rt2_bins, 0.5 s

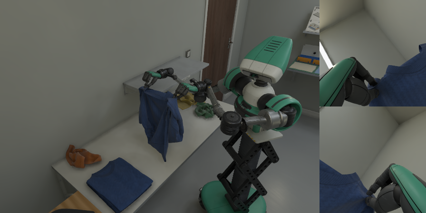R 639 -291 519, 73 35 -59, 53 25 81, 0, tips 14 31 124, 18 43 123, 6 45 63, -10 43 56, -22 42 51. L 504 -93 521, 80 20 -57, -56 -14 -82, 0, tips 13 -34 124, 17 -50 125, 6 -45 63, -10 -43 56, -22 -42 51. Base. Camera 888 982 1170, -22 -82 -53, -96 27 -2

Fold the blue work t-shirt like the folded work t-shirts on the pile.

0 98 111 95 128 128 128 255 128 128 128 128 128 128 128 128 128 128 128 128 128 128 128 98 111 96 128 128 128 255 128 128 128 128 128 128 128 128 128 128 128 128 128 128 128 128 128 128
